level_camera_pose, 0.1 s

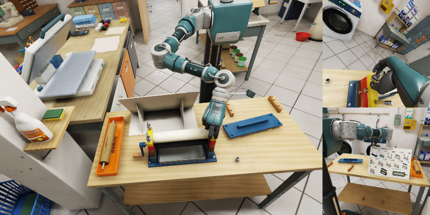R 170 592 422, -3 100 -5, -46 -6 -89, 27, tips 15 26 124, 24 68 126, 6 69 125, -10 42 59, -22 41 53. Base. Camera 1630, -7 71 70, 100 10 0
R542648355497600495454494411027t500500500i500500500m500500500r500500500l500500500 B500500500

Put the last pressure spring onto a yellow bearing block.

R542648355497600495454494411028t500499500i500501500r500499504l501499504
